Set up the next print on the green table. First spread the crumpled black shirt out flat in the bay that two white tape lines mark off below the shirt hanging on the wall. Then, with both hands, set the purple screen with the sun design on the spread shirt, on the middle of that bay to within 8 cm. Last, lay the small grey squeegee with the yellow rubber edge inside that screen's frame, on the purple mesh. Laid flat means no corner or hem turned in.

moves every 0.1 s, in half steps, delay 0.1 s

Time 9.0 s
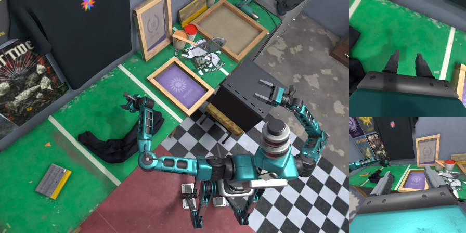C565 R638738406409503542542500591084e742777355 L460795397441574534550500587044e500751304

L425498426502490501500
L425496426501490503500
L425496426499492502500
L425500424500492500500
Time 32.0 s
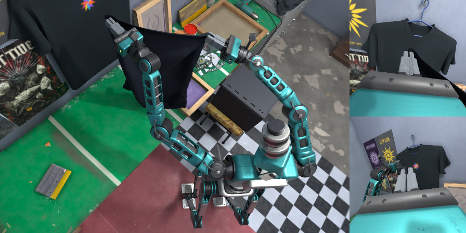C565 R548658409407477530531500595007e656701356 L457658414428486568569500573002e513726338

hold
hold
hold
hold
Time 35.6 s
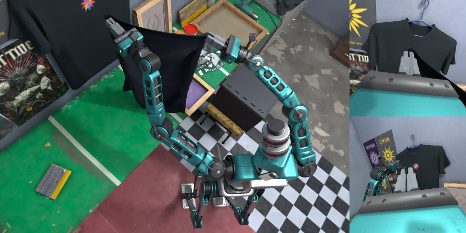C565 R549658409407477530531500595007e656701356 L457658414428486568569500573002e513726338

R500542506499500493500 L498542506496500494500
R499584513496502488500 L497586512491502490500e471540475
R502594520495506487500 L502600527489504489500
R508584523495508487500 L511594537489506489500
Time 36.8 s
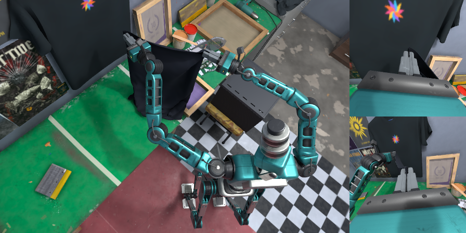C565 R557697423413507549549500587006e668695356 L468704441439510579579500561002e510742339

R499500497
hold
hold
hold
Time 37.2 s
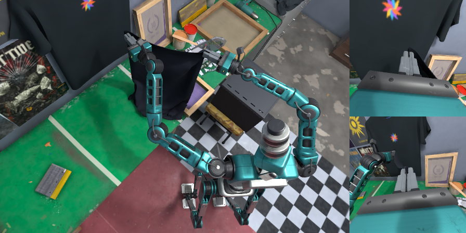C565 R557698422413507549549500587006e667695356 L468704442439510579579500561002e510742340

hold
R500506500 L500506500
R500518500e500518500 L500518500e499514497
R500532500e499534497 L500532500e501530498
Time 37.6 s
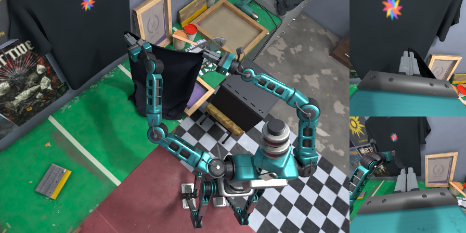C565 R557700422413507549549500587006e667697356 L469706441439510579579500561002e510743339

R500544500e500542500 L498544499e499542497
R500550500e505544504 L500552500e498546495
R500546500e503542503 L500548500e499544497
R500538500e500538500 L500540500e500540500
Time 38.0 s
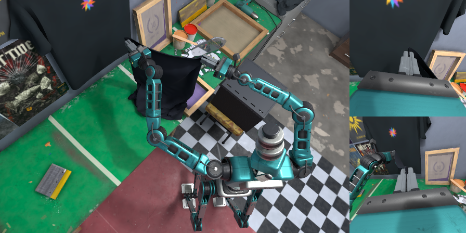C565 R557709422413507549549500587006e668704357 L468715441439510579579500561002e509751338

R500536500e500538500 L500536500e502538501
R500538500e500538500 L502536501e502536501
R500536500e501538498 L502536501e502536501
R501538498e501538498 L500538500e500538500
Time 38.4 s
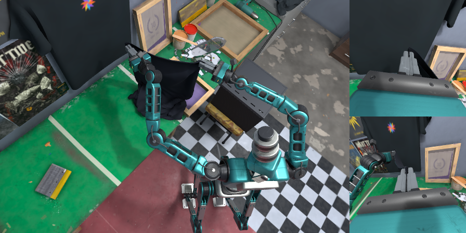C565 R557719422413507549549500587006e668715357 L468725441439510579579500561002e509762338

R501538498e501538498 L500538500e500540500
R500538500e500538500 L500536500e501538503
R500530500e497536497 L500530500e503534503
R500516500e496526494 L500518500e502524505
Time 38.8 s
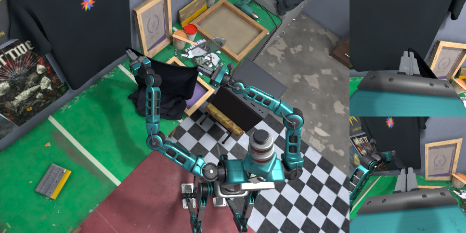C565 R557726422413507549549500587006e668721357 L468732441439510579579500561002e509768339

R500504500
hold
hold
hold
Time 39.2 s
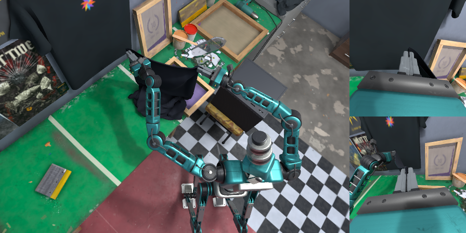C565 R557727422413507549549500587006e667725356 L469733441439510579579500561002e510771339

hold
hold
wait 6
Re504504506
hold
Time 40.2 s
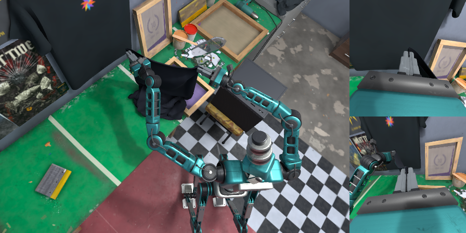C565 R557727422413507549549500587006e667725356 L468734441439510579579500561002e510771339

hold
hold
Re504504506
hold
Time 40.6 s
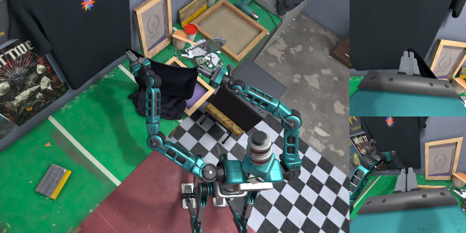C565 R557727422413507549549500587006e668725357 L468734441439510579579500561002e510771339

Re504506506
hold
Re505504509
Re506506511
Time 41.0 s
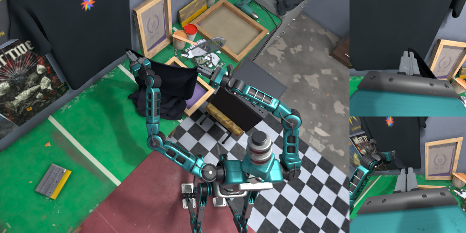C565 R557727422413507549549500587006e668726358 L468734441439510579579500561002e510771339

Re506508511
Re507512514
Re509518519
Re511526526
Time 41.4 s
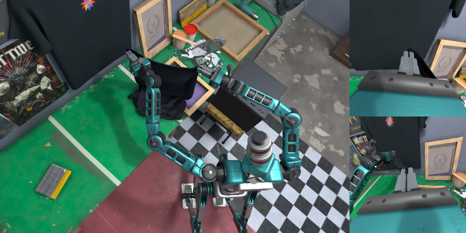C565 R557727422413507549549500587006e670729362 L468734441439510579579500561002e510771339

Re510532532
Re510540534
Re505546535
Re501548533
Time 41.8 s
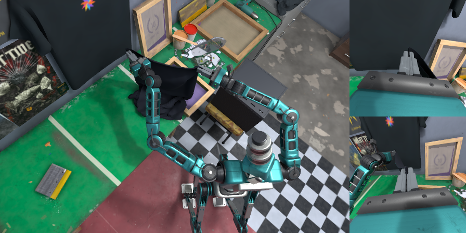C565 R557727422413507549549500587006e672738369 L468734441439510579579500561002e510771339

Re498550532
Re492554529
R498524499499500497500e492550525 L496522498498500499500
R495568496493504491500e499538517 L492564494493500495500
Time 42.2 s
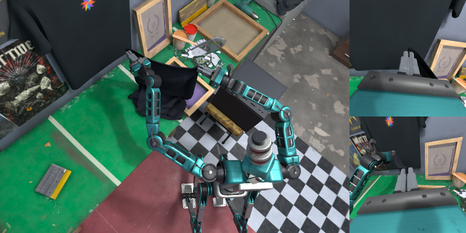C565 R557729422413508549549500587006e671749375 L468735441439511579579500561002e509772338

R492600494491506485500e501530513 L488598493490498492500
R492612494489504485500e504530512 L488608493489498491500
R493612495489504485500 L490608494489498491500
R494612493490506483500 L488606493489498491500
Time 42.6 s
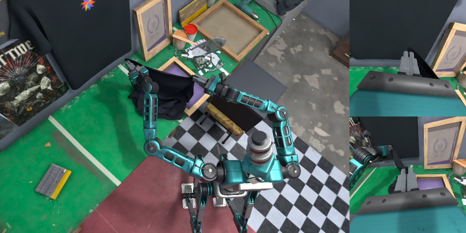C565 R556753421417522551552501585006e672756378 L466758440439521576578500562002e506779332

R492612492491506481500 L490606494489498491500
R495610496488506482500 L493608497487498490500
R503606499488506482500e488524504 L498606504487500490500
R510598506486508481500 L509600515487504490500
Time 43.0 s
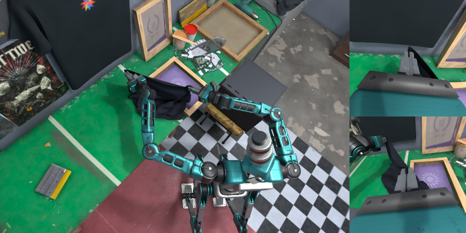C565 R555777420423537552557500582006e669763380 L464782439440532573578500563002e504784328

R520584515486510481500 L520590525487506490500
R528572520486512481500 L530580536487506490500
R532560522485512483500 L538572544487508490500e518510540
R535554525485512483500 L542568545487510490500e521510543
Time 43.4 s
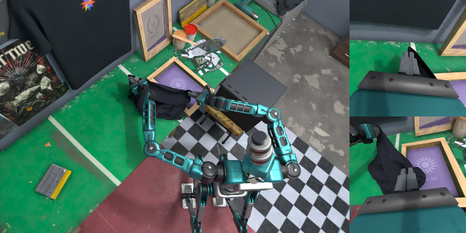C565 R560794424434553553563501577006e669767380 L470801447447544572581501559002e507787335

R538552529485512483500 L541564547487510490500e525510543
R537552526485512483500 L543564548489510491500
R537552526487512484500 L543562548488510493500
R538550524488512482500 L542564545486510492500
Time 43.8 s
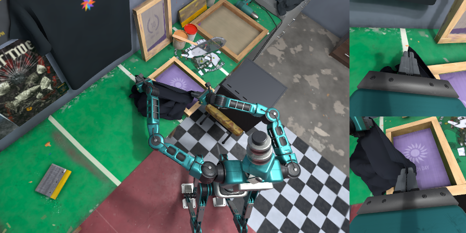C565 R569806430446566552570501571006e669770381 L480815457456554571585501552002e514790345

R530540521489510485500 L534552538490508494534
R513520510 L517524518
L503506503
hold
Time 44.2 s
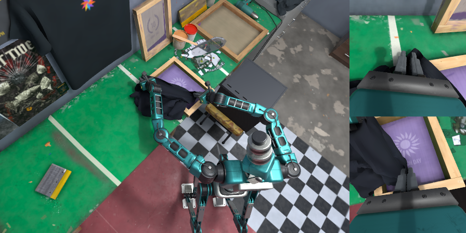C565 R572811433453572551573500568006e668771381 L485822462460559570587500549018e519791351

hold
hold
L503482497
L507444488
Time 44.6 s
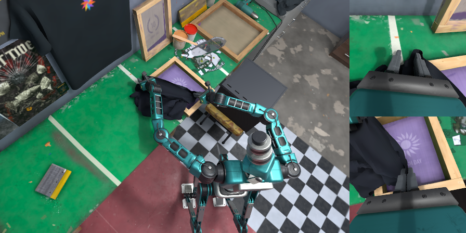C565 R572811433453572551573500568006e668771381 L485821462460559570587501549036e518791351

R503500499 L509412478
L505408467501498498500
R500500500 L495420455499494497500
L483434437497490497500
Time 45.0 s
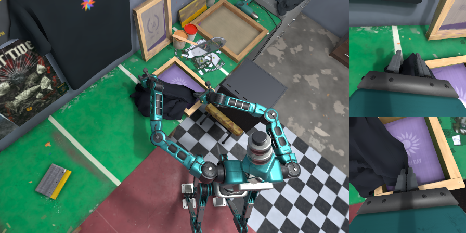C565 R573811433453572551573500568006e668771381 L486802455459559569586500551036e513785345

L473450424495488496500
L465464416495486496500
L461472412495484496500
L461474412493484495500
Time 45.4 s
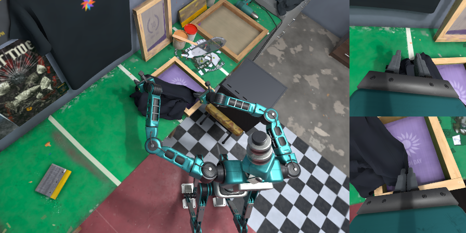C565 R573811433453572551573500568006e668771381 L478793437454562563580499560036e506782332

L461474412493484495500
L461474410495484496500
L459474410496484494500
L459474410496484494500
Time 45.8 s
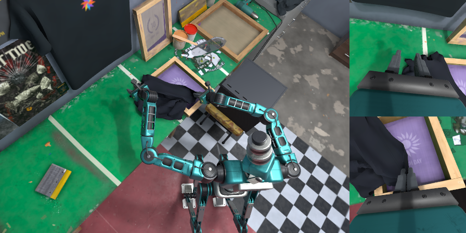C565 R572811433453572551573500568006e668771381 L471787419449566556573499568036e503780323

L461474412493484495500
L462474413493484495500
L463474411495484496500
L461474410495484496500
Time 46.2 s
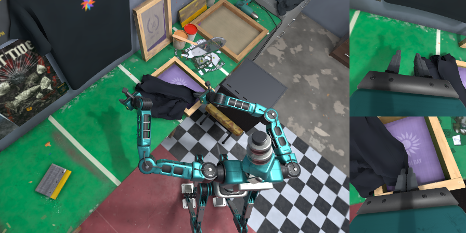C565 R573811433453572551573500568006e668771381 L462782399446570547565499576036e500778311

L469480429495486496500
L486490466
hold
hold
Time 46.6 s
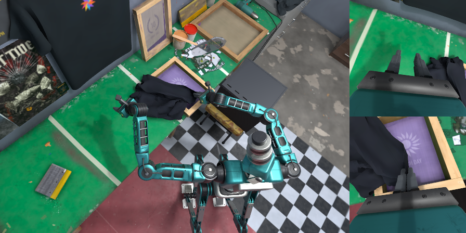C565 R573811433453572551573500568006e668771381 L457778387444572541558500581036e500777303

L539522510498506499508
L577544517498514499500
L590550518498516499500
L591552516499516497500
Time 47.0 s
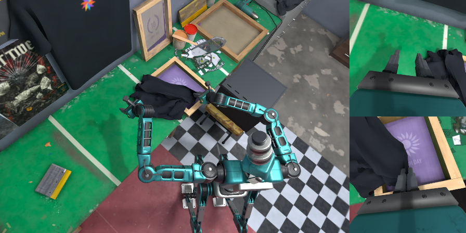C565 R573811433453572551573500568006e668771381 L470785390447572544565501576044e500777299

L592552519499518497500
L592552519499518497500
L589556520497516497500
L581560518497514497500
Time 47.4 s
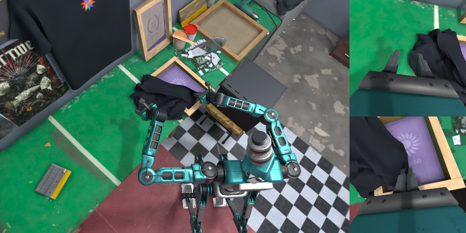C565 R573811433453572551573500568006e668771381 L491797394454574550574500567044e500777298

L560574523499512497500
L535584525500510500500
L511584520
L496574514
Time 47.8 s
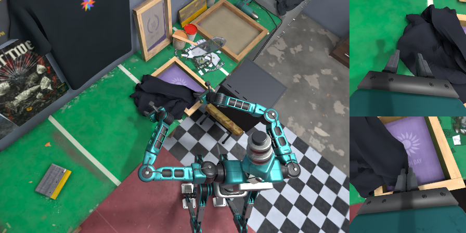C565 R572811433453572551573500568006e668771381 L500813398458574552578501562044e500778300

L493562506
L497548501
L500526500
hold
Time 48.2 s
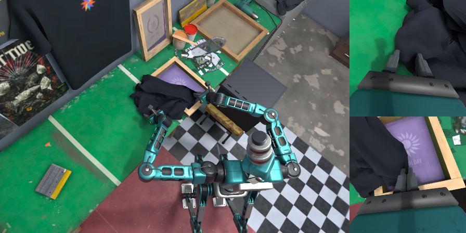C565 R573811433453572551573500568006e668771381 L499825399458574552578501562044e500779301

hold
L500500500498500499490
L500500500498500499490
L500500500500500500490
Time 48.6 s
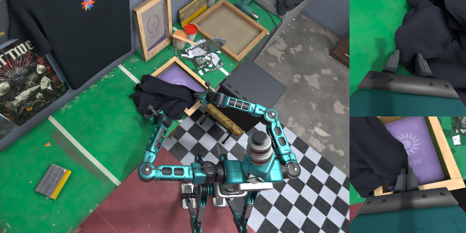C565 R573811433453572551573500568006e668771381 L499825400458575552578501562041e500779301

L500500500500500500490
L500500500500500500490
L500500500500500500490
L500500500500500500490
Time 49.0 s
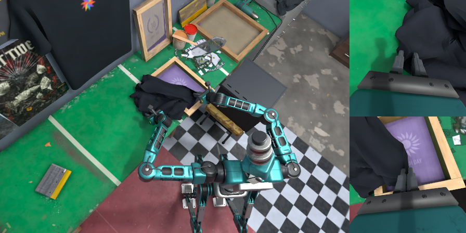C565 R573811433453572551573500568006e668771381 L499825400458574552578501562023e500779301

L500500500500500500490
L500500500500500500493
L500500500500500500493
hold
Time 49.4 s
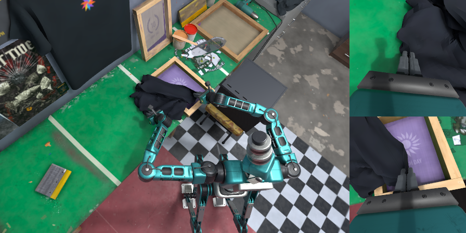C565 R573811433453572551573500568006e668771381 L499825400458574552578501562004e500779301

L498500499500500500495
hold
L500502500
hold
hold
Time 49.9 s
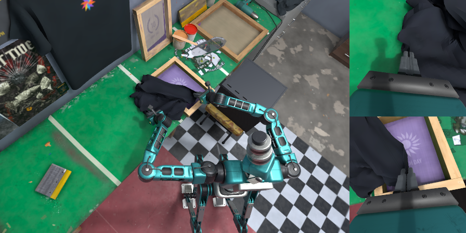C565 R573811433453572551573500568006e668771381 L499825399458574552578500562003e500779301

hold
L492460492502498501500
L486418486502496501500
L483402482502494501500
L482406482501494503500
